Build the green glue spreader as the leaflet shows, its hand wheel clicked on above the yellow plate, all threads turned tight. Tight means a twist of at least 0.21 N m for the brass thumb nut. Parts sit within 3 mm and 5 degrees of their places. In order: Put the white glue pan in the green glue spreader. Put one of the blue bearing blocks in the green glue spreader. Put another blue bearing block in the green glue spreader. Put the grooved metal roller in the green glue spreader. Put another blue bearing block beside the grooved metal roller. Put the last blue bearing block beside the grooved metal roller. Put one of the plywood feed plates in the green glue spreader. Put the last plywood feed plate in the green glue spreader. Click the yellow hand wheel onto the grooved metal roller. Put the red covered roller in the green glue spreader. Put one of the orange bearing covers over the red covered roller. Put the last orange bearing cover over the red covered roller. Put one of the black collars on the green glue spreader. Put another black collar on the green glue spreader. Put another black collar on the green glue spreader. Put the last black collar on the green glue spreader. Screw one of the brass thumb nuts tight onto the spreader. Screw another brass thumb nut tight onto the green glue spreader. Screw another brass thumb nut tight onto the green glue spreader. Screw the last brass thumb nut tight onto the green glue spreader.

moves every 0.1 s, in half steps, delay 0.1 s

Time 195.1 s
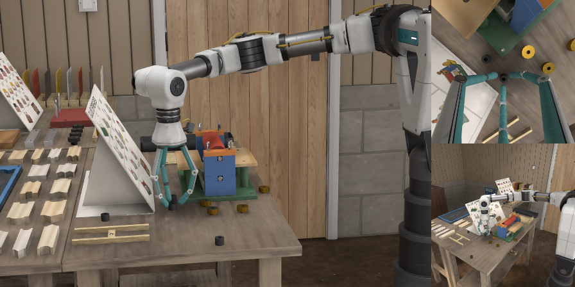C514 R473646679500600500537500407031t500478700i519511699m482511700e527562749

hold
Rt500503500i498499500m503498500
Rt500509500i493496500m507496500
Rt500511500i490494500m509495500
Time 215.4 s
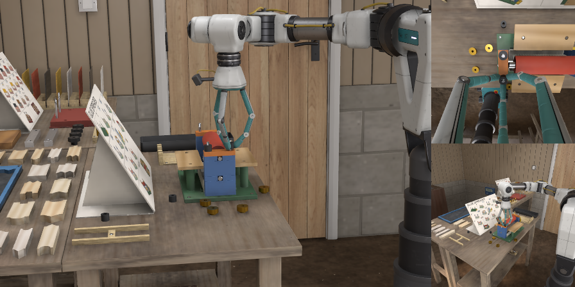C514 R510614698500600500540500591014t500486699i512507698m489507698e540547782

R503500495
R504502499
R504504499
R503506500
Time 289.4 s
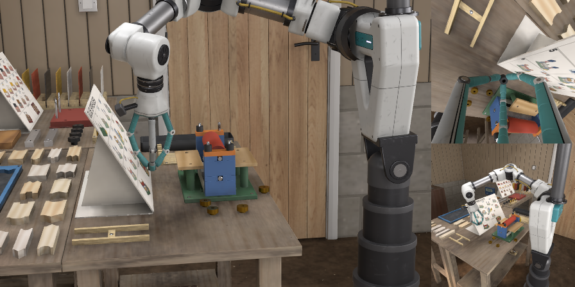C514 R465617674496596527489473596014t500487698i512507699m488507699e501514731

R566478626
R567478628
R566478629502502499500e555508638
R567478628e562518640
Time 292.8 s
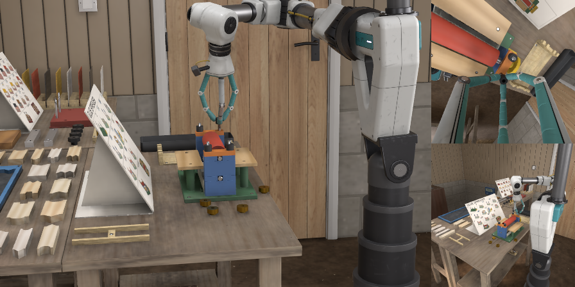C514 R504609755497596527490473596014t500487699i512506699m488507699e560536806

R502512499i485494495
R502512499
R503512497
R503514497
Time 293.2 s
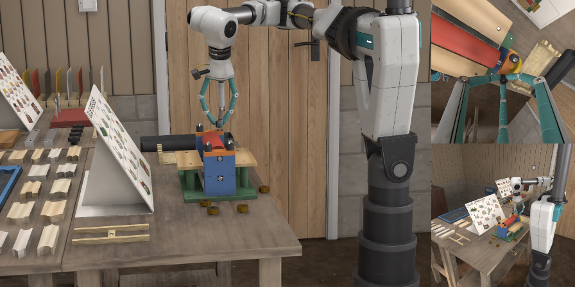C514 R504612755497596527490473596014t500487699i512507699m488507699e560537806

R503514497
R502498499
R502492499
hold
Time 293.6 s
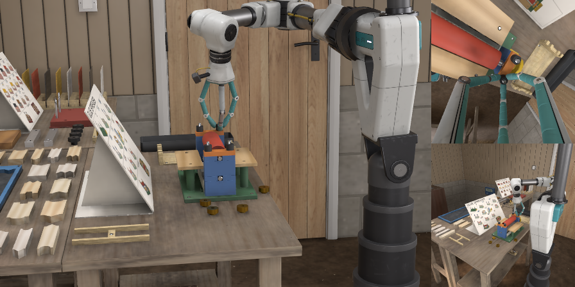C514 R504613755497596527490473596014t500487699i512507699m488508699e560537806

hold
hold
hold
hold
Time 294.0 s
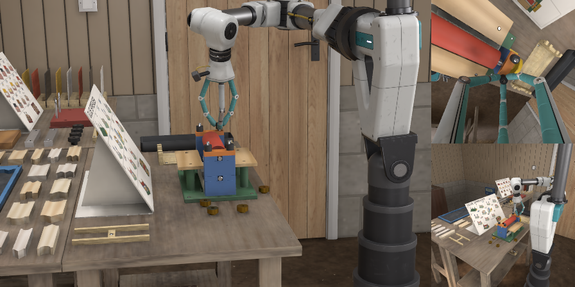C514 R504612755497596527490473596014t500487699i512507699m488507699e560537806

R503498497
hold
hold
R504500499
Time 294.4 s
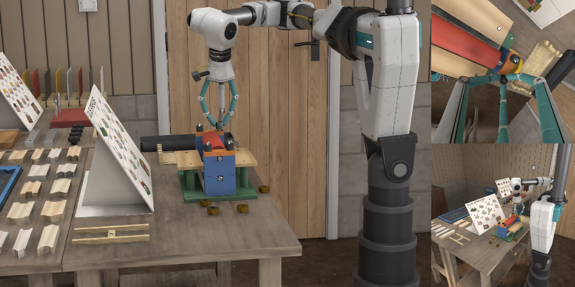C514 R504612755497596527490473596014t500487699i512507699m488508699e560537806

R503500500
R500500500
R499498498
R499498496
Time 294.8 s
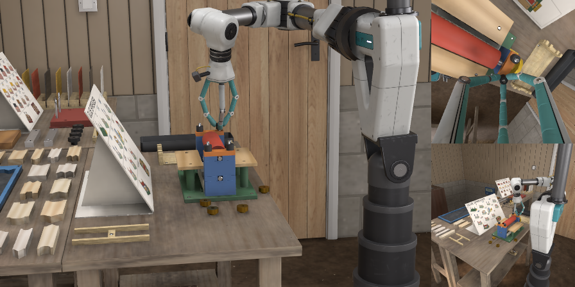C514 R504613755497596527490473596014t500487699i512507699m488507699e560537806

R502500496
R503502497
R503504497
R504506499
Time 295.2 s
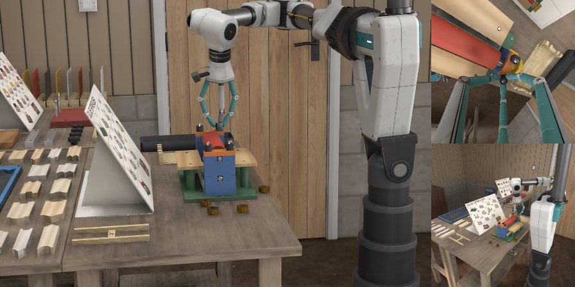C514 R504613755497596527490473596014t500487699i512507699m488508699e560537806

R503506497
hold
hold
R502500499i486494494m513493495
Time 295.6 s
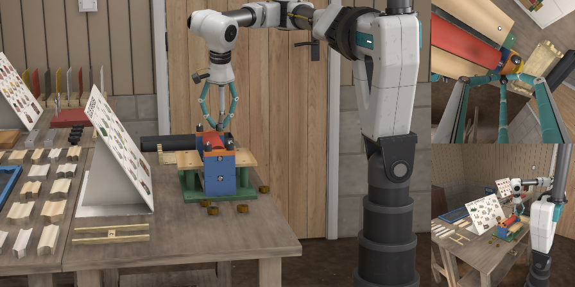C514 R504614755497596527490473596014t500487699i512507699m488508699e560537806

Rt500504499i493497498m506496498
Rt500499500i500499500m500499500
Ri501500500m499500500
Rt500498500i502501500m499501500
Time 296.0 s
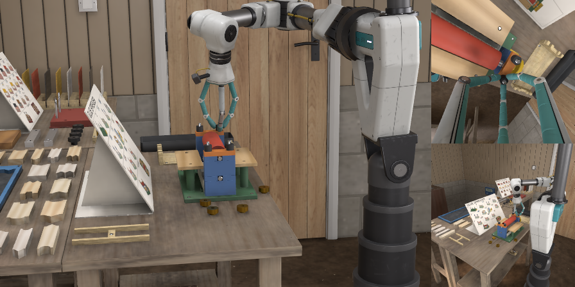C514 R504614755497596527490473596017t500486699i513508700m487508699e560537806

Rt500498500i502501500m499501500
Rt500496500i503502500m498502500
Rt500495500i504502500m497502500
Rm497501500
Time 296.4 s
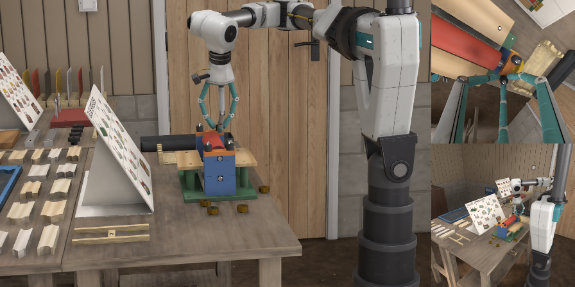C514 R504614755497596527490473596023t500483699i516509700m485510699e560537806

hold
Rt500498501
R503482497t500494501i505503500m495503500
R503458497
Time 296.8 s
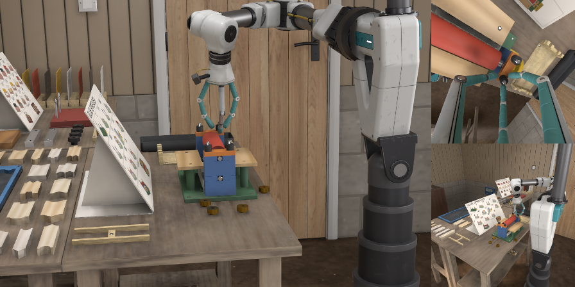C514 R504614755497596527490473596031t500478700i519511700m482511699e560537806

R501434480497498500500t500496500i504502500
R499422456495494497500
R497434420492492497500m499500500
R493456389492490497500e426436458
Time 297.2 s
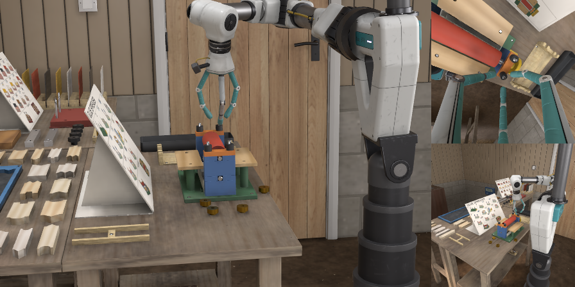C514 R504604750497597525488475596040t500474700i523513700m478513700e557534804

R493478365490490495500
R492490352490490495500
R493496349489490496500
R493498349489490496500e403450420
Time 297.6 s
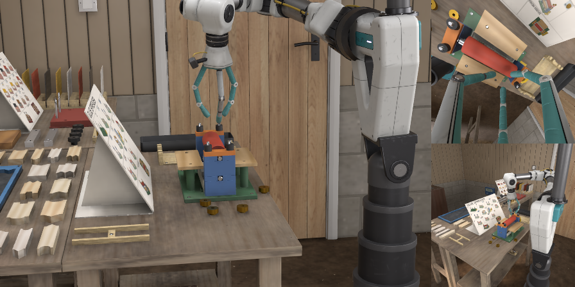C514 R502602729498598520482480596040t500474700i523513700m477513700e540522794

R493502349487490498500e408458413
R494508351487490498500e411464408
R495522352487490498500e414478405
R494536356487488498500
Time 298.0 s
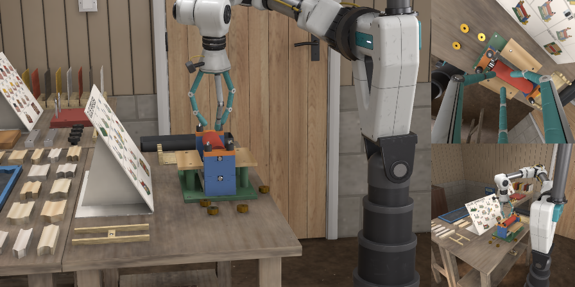C514 R500603706498599515476485596040t500474700i523513700m477513700e525515779

R495552361487488498500
R493566368487488498500
R495578374487490498500
R495588379487490498500e435542408
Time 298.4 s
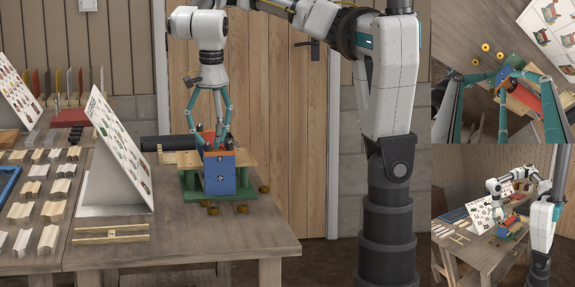C514 R499613685500600509470491595040t500474700i523513700m477513700e511517762

R497596394487490498500e444550419
R497608412487488501500e454558436
R501606441489490499500e466562458
R502596466490492501500
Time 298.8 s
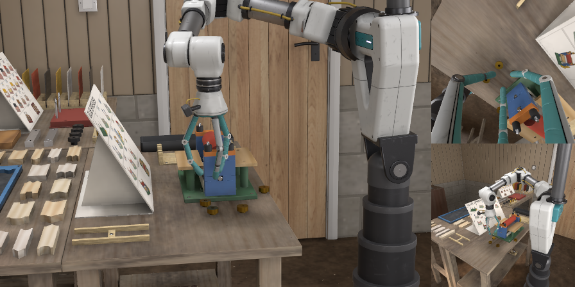C514 R498629669500600504465497594040t500474700i523513700m477513700e503525750

R501574486493494501500
R502554496
R502534499
R503518500
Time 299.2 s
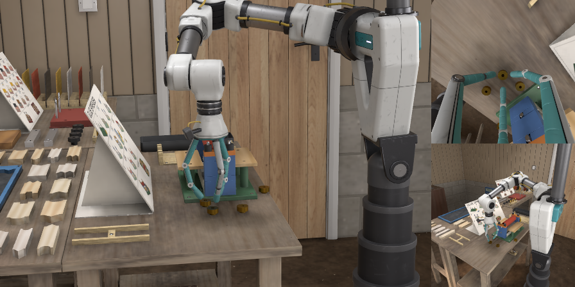C514 R498639668500600501462499593040t500474700i523513700m477513700e501531749

hold
hold
hold
R503500497
R503512497
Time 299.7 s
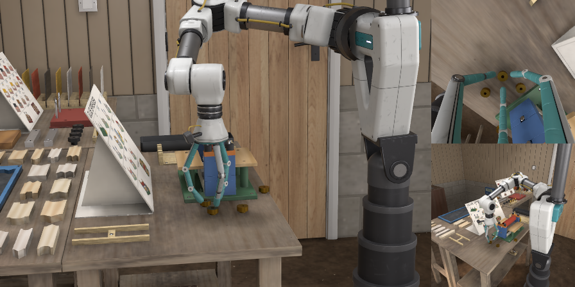C514 R498640668500600500462500593040t500474700i523513700m477513700e501532749

R503526497
R503534497
R502534499
R502524499498500501500
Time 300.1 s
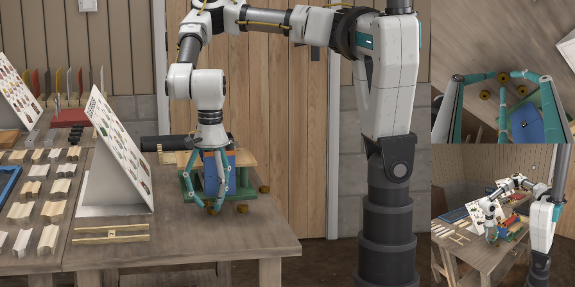C514 R498645668500600501462500593040t500474700i523513700m477513700e500535748

hold
hold
Rt500503500i497498500m503498500
Rt500509500i493496500m507496500
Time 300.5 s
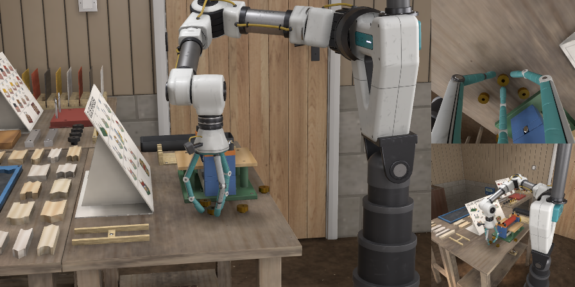C514 R498646667500600500462500593039t500474700i522513700m478513700e500536748

Rt500502500i498499500m502499500
Rt500506498i493496498m507496498
Rt500503500i498499500m502499500
Rt500504500i496498500m504498500
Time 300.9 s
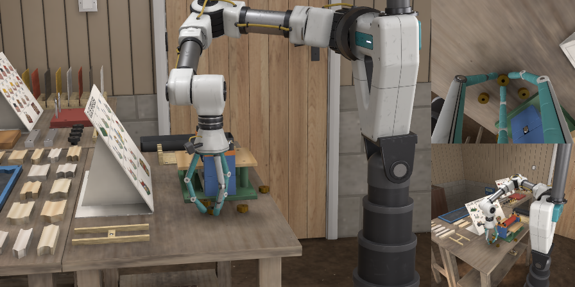C514 R498646667500600500462500593026t500481699i517510699m483510699e500536748

Rt500499500i498499500m501499500
Rt500504498i493496497m507496497
Rt500508497i488493495m512493495
Rt500510497i487493495m513493495
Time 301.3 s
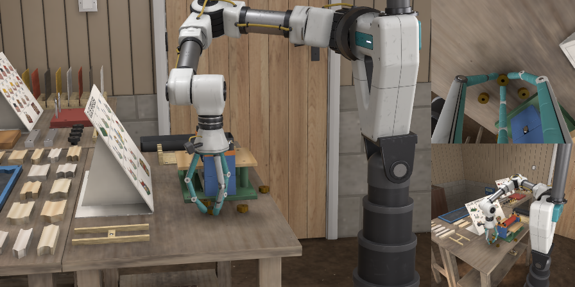C514 R498646668500600500462500593023t500482699i516509699m484509699e500536748

Ri488494496
hold
hold
R502478499500492500500
R502454499500480500500
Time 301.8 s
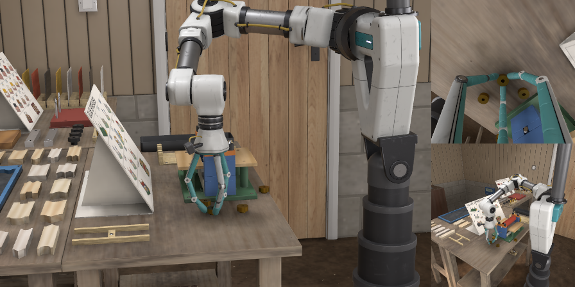C514 R498646668500600500462500592023t500482698i515508699m484509699e500536748

R502430499500458500500
R503416497500436500500e513458518
R503412500502420499500e514456522
R503410503502414499500e517456522
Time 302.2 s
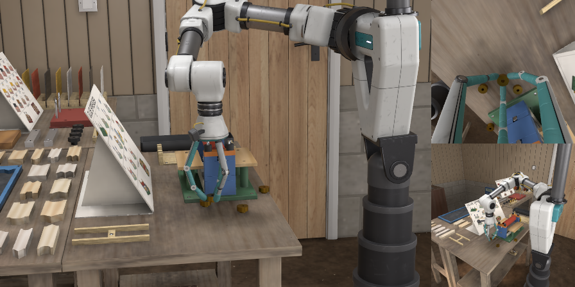C514 R498635668500600500438500578023t500482698i515508699m484509699e502530750

R501412513502410499500
R500418521500410500500
R499426535500410500500
R498432547500410500500
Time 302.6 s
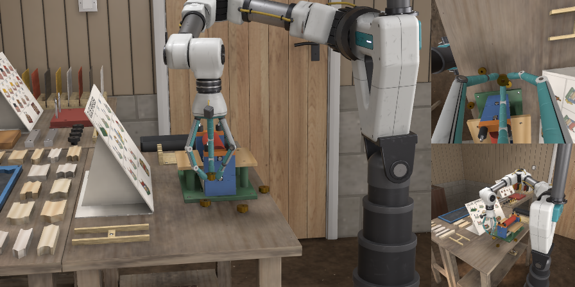C514 R498622670500600500409500541023t500482698i515508699m484509699e506524756

R499440559500410500500
R497446569500408500500e547492578
R497450575502408499500
R496450578500408500500
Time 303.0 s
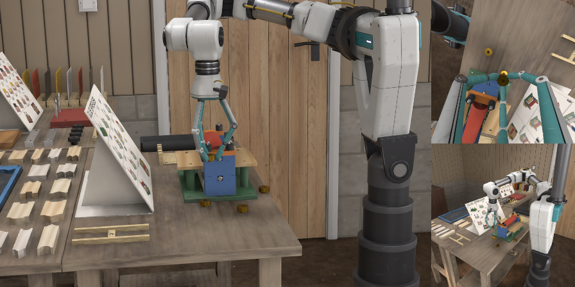C514 R497614681500600499400500493023t500482698i515508699m484509699e512523767

R498452576503412500500
R498454574501416502500
R499464562501428502500
R498474549500442500500
